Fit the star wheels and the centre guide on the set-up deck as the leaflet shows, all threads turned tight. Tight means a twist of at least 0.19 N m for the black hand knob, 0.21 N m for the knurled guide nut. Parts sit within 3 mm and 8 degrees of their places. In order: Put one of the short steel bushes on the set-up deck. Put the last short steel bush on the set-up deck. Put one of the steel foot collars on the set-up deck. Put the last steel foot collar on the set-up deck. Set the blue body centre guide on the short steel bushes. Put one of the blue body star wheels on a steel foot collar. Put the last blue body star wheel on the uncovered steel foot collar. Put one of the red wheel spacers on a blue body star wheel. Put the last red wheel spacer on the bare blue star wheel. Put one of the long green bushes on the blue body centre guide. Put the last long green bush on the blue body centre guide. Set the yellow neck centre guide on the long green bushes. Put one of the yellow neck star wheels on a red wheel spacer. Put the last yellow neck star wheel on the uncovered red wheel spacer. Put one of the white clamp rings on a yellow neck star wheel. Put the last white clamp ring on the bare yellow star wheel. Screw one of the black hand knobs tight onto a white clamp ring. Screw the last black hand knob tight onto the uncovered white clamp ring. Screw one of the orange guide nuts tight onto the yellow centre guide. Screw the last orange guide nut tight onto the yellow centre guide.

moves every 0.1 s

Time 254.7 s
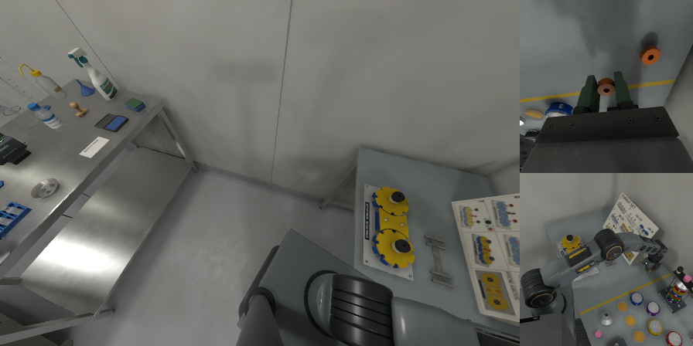C558 R695672196501600500595499470026e624586216

R480468531500486501500
R474478541499478501500
R471486546500472500500
R470493547501471500500
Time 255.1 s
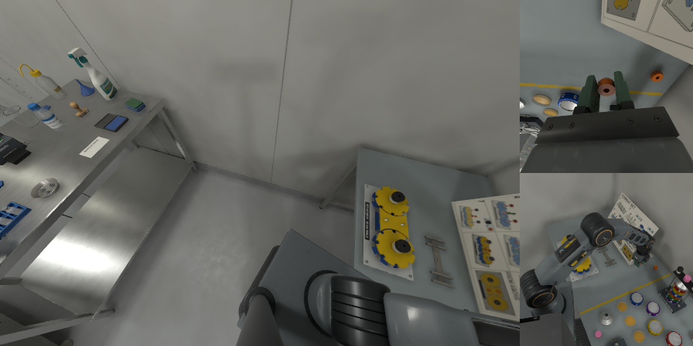C558 R684664212500600500600500503026e617568223

R469495548501472500500
R469496548500473501500
R470496547500473501500
R470495547500473500500
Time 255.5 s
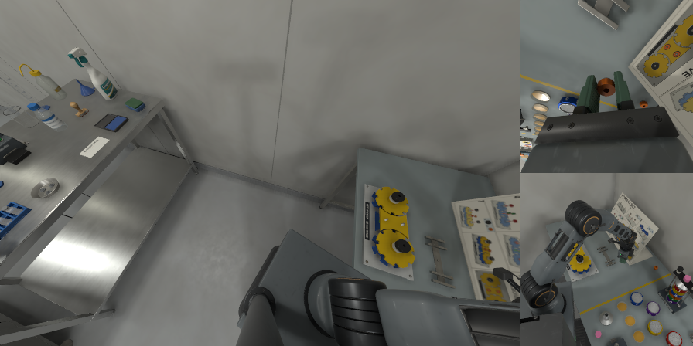C558 R671663232500600500591500541026e610558233

R470495547500474500500
R469495548500474500500
R470496548501473500500
R470496548501473501500
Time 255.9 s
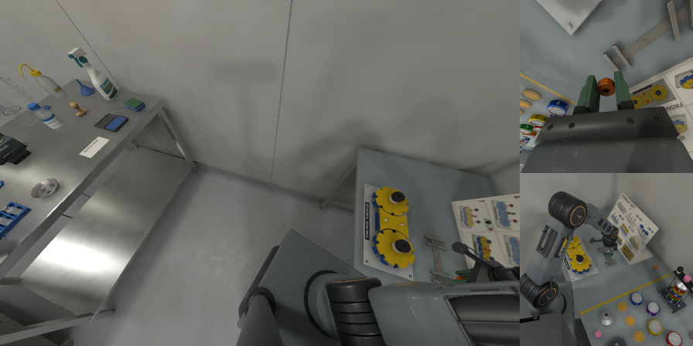C558 R658661252501600500569500572026e602551242

R470495547501474501500
R470495547500474500500
R470495547500474500500
R470496547500474500500
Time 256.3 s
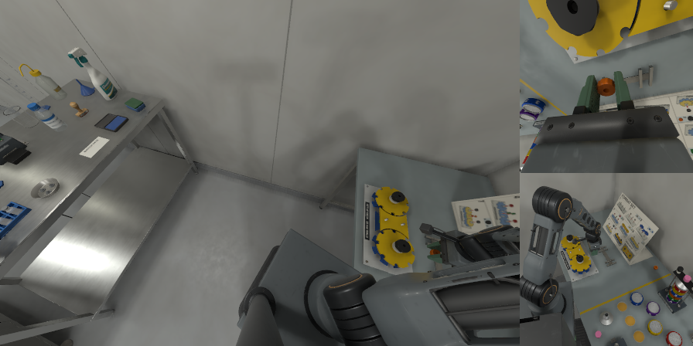C558 R647659269500600499542500591026e595546251

R470496548501473501500
R469496548501473501500
R470496548501472500500
R472499545501473500500
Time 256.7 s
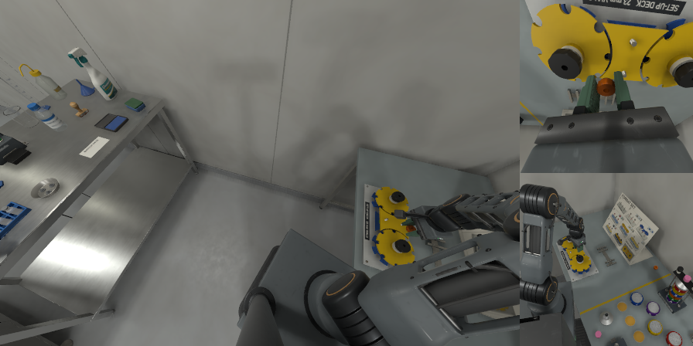C558 R633657291501600500498500600026e588544259

R475501540500476500500
R483505528500485501500
R491507516
R497506506
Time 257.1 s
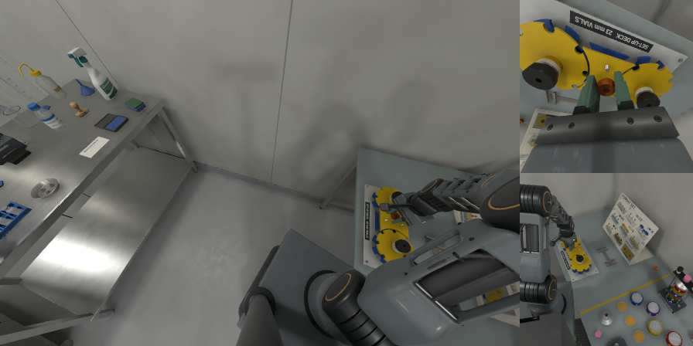C558 R626660300500600500480500598026e585546265

hold
R500500500
hold
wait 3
R500506500
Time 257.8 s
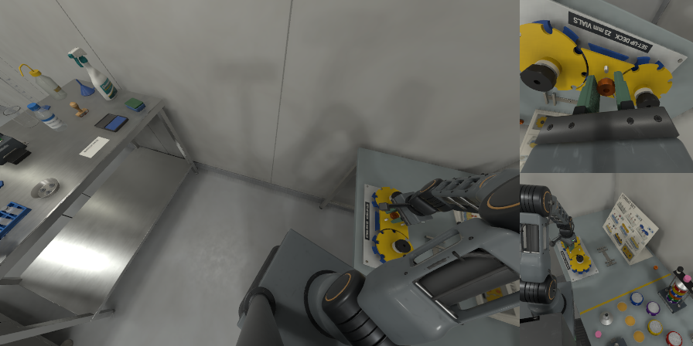C558 R626660301500600500481500598026e586546265

R500512500
R500515499
R500513499
R500511499
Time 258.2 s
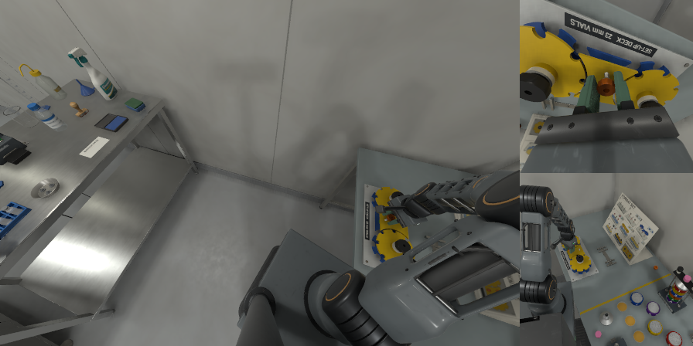C558 R626665300500600500481500598026e588548267

R500510500
R500508501
R500508500500500499500
R500505500
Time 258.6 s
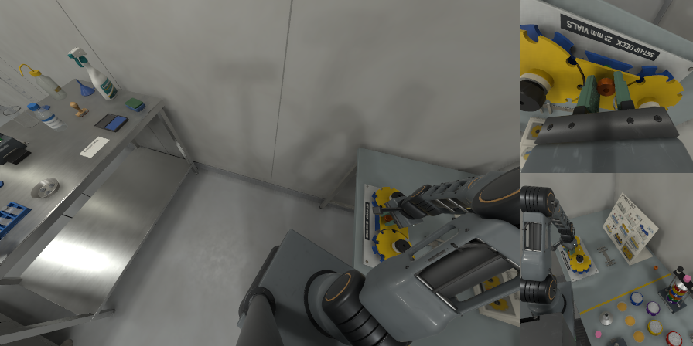C558 R626669301500600500481500598026e590550269

hold
hold
R501502500500524500500
R501502500500547500500
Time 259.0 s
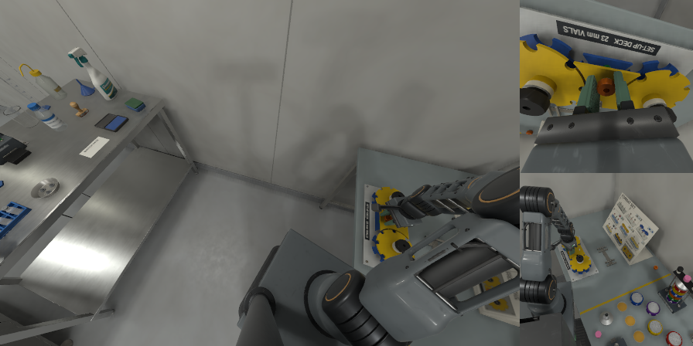C558 R626669301500600500502500600026e590550269

R501502499500559500500
R501502499499559500500
R501502499499560500500
R500501499500560500500
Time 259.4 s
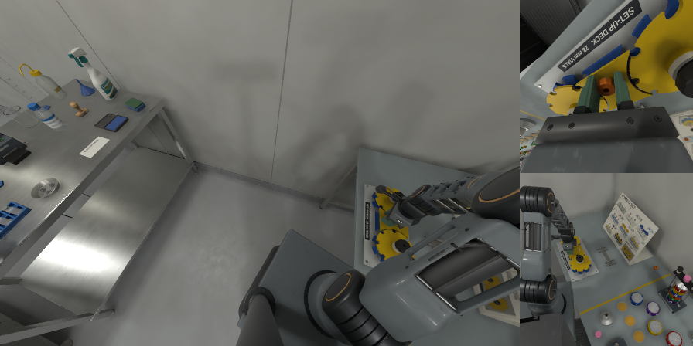C558 R626669301500600500576500565025e590550269

R500501499500560500500
R500501499500560500500
R500501499500560500500
R500501499500560500500
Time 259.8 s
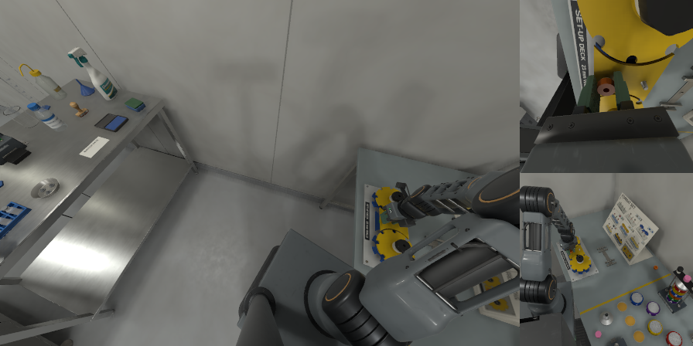C558 R626669301500600500600500497025e590550269

R500501499500560500500
R500501499500560500500
R500501499500560500500
R500501499499560500500
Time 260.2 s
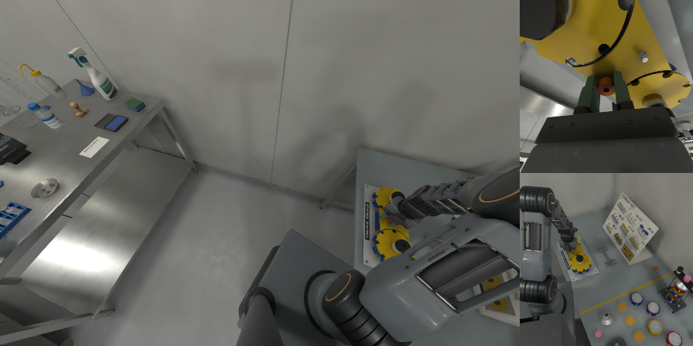C558 R626669301500600500555500416025e590550269

R500501499499560500500
R500501499500560500500
R500501499500560500500
R500501499499560501500
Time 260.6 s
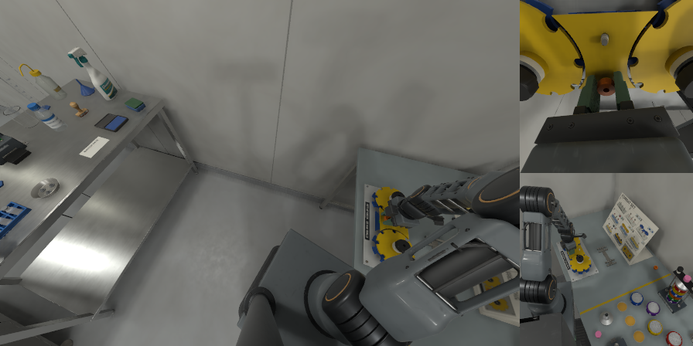C558 R626669301500600500474500404025e590550269

R500501499499560501500
R500501499499560500500
R500501499499560500500
R500501499499560500500
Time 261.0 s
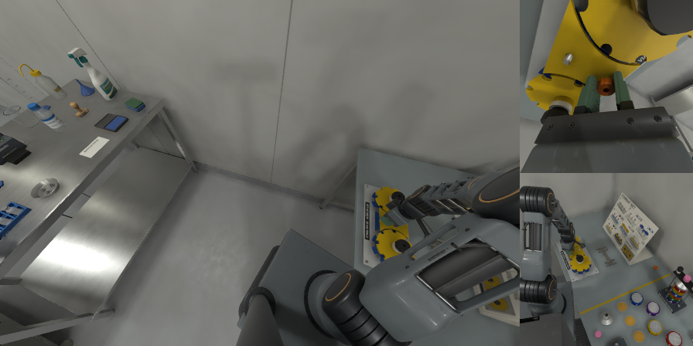C558 R626669301500600500410501456025e590550269

R500501499499560500500
R500501499499560501510
R500501499499560501500
R500500499499552501500
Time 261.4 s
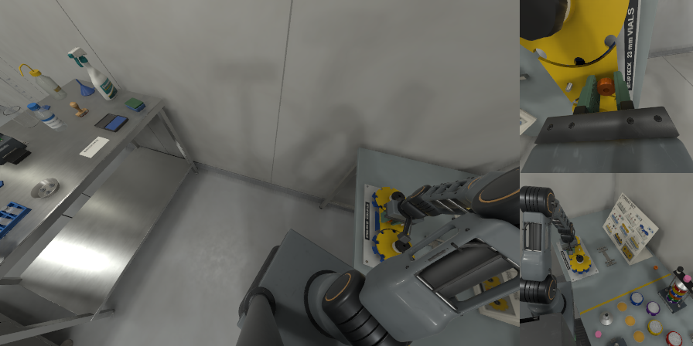C558 R626669301500600501404500528025e590550269

R500500499499512500500
R500500500500467500500
R500500500500443500500
R500500500500438500500
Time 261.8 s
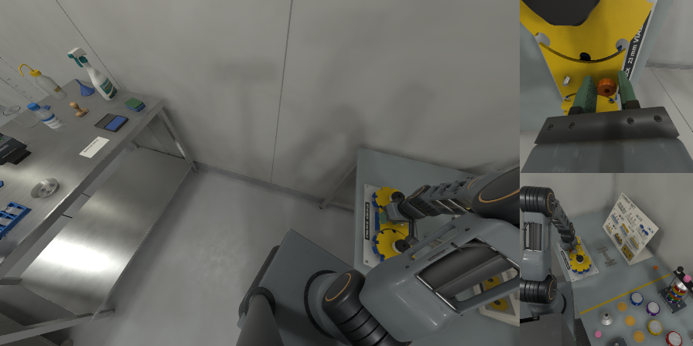C558 R626669300500600500400500495035e590550269

R500500500500437500500
R500500500500437501500
R500500500500437501500
R500500500501438500500
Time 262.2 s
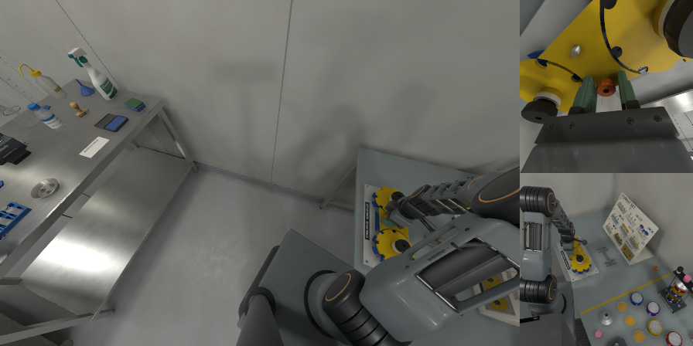C558 R626669300500600500433500426035e590550269

R500500500501438500500
R500500500500438500500
R500500500500438500500
R500500500501438500500
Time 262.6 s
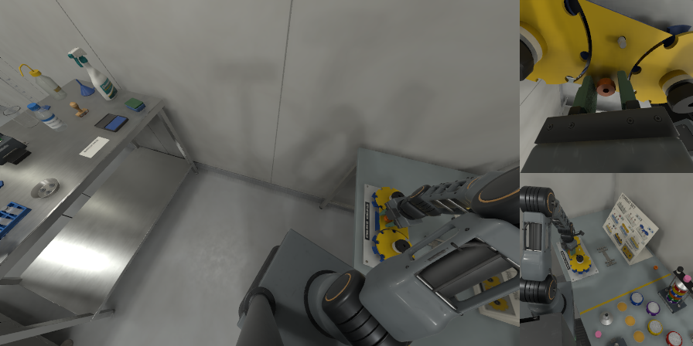C558 R626669301500600500516500401035e590550269

R500500500501438500500
R500500500500438500500
R500500500500438500500
R500500500500438500500
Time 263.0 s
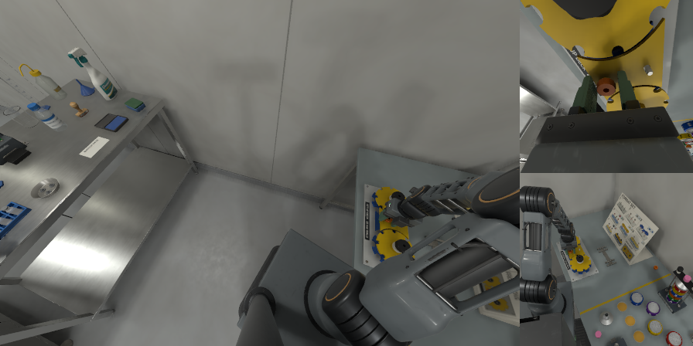C558 R626669300500600500592500460035e590550269

R500500500500438500500
R500500500500438500500
R500500500500438500500
R500500500501437500500
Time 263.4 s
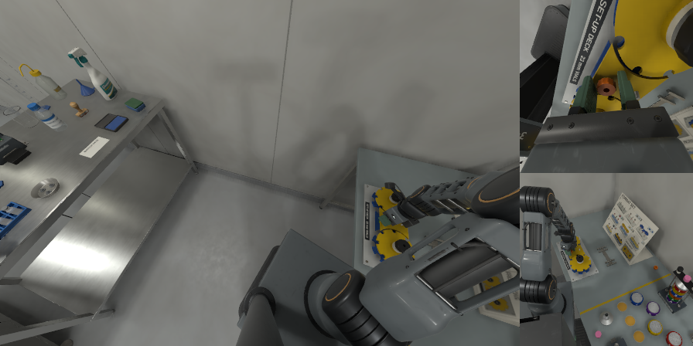C558 R626669300500600500589500546035e590550269

R500500500501438500500
R500500500500438500500
R500500500500438500500
R500500500500437500480
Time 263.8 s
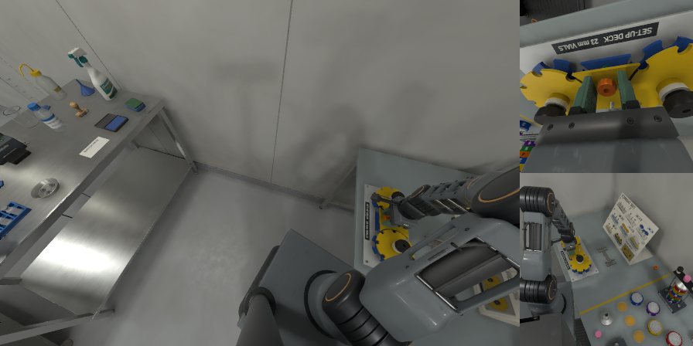C558 R626669301500600500520500598035e590550269

R500500500501437500500
R500500500501446500500
R500500500500487500500
R500500500500532500500
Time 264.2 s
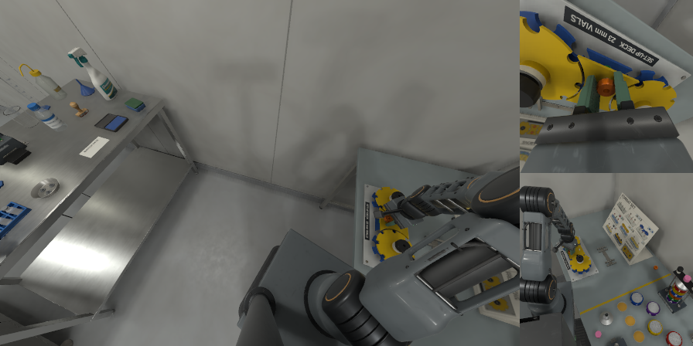C558 R626669301500600500475500597026e590550269

R500500499500558500500
R500500499499563500500
R500499499499563500500
R500499499500562500500
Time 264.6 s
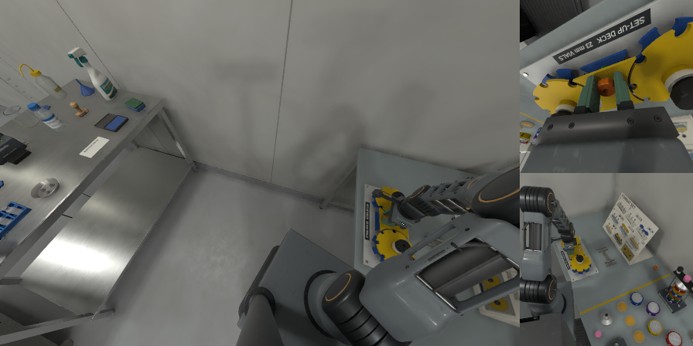C558 R626669301500600500560500580025e590550269

R500499499499562500500
R500499499499563501500
R500499499500562501500
R500499499500562500500
